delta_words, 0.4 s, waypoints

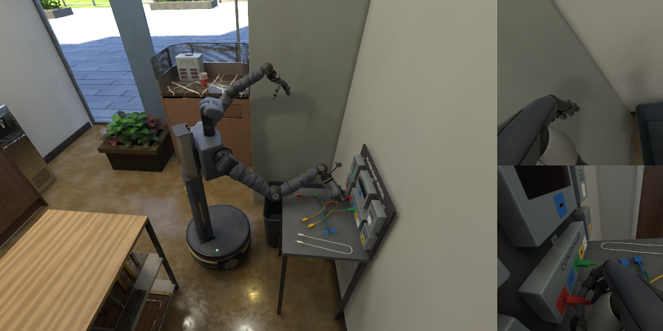R 529 1062 985, 72 68 -13, -17 0 -99, 2, tips 17 34 106, 18 57 109, 6 45 63, -10 43 56, -22 42 51. L 201 693 1606, 0 100 0, -90 0 -44, 96, tips 15 12 123, 21 -106 124, 4 -106 125, -13 -107 122, -28 -104 102. Base. Camera 1142, -2 63 78, 100 3 0

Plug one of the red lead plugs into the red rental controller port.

R right 5 up 5 near 1 tipnear 5 tipright 32 close 2t502511494i503487492m500500500r500500500l500499501 L right 1 B500500500
